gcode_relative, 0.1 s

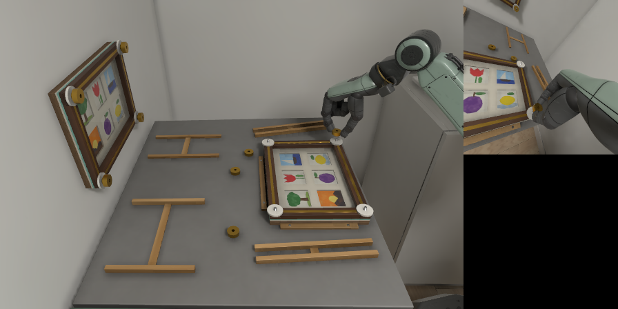R 568 82 852, 3 1 -100, 99 11 4, 9, tips 20 37 148, 21 75 150, 8 54 76, -13 52 68. Base. Camera 186 765 1306, 63 -52 -58, -66 -75 -4

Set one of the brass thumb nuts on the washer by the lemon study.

G91 G1 X0.0 Y0.0 Z0.0 A0.0 B0.0 C0.0 S0.0
